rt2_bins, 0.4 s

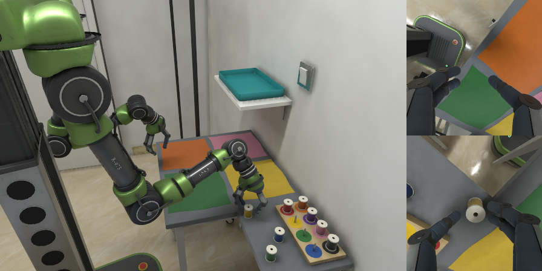R 545 -217 48, 0 0 -100, -53 85 0, 44, tips 0 -31 145, 12 30 147, -12 30 146. L 329 191 132, 0 0 -100, 94 34 0, 46, tips 0 32 146, 12 -31 147, -12 -31 147. Base. Camera 106 -830 777, 34 80 -50, 91 -41 -3

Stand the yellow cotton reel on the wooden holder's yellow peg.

0 128 128 127 128 128 128 170 128 130 128 128 126 128 128 126 128 128 128 128 128 128 128 161 128 128 128 128 128 128 128 128 128 128 128 128
